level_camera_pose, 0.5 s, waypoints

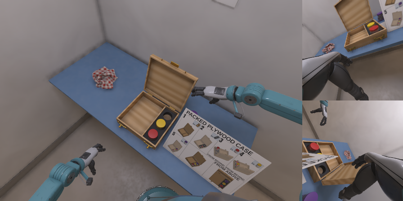R 289 618 422, -11 93 34, -92 -23 32, 85, tips 15 -3 124, 21 97 125, 4 97 126. L -219 829 164, 16 98 -6, -20 -3 -98, 96, tips 15 12 123, 21 -106 124, 4 -106 125. Base. Camera 922, 5 84 54, 100 -6 0
R572655355489593534408477532085t500500500i500500500m500500500 L445707291516598494480497402096t500500500i500500500m500500500 B500500500

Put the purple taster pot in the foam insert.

R580689361481594530404476513086t500499500
